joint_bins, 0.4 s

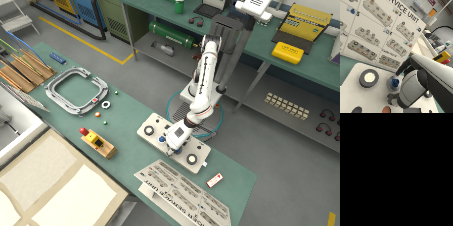R joints -23 8 89 -46 65 34, 661 178 74, 1 0 -100, 95 -30 1, 49, tips 20 19 176, 22 115 178, 9 63 97, -14 60 85, -31 57 78. Torso joints 272. Base. Camera 902 294 926, -41 -28 -87, -58 81 1

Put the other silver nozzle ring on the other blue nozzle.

128 128 125 128 131 125 93 128 128 128 128 128 128 128 127 132 128 127 131 129 126 132 128 128 128 128
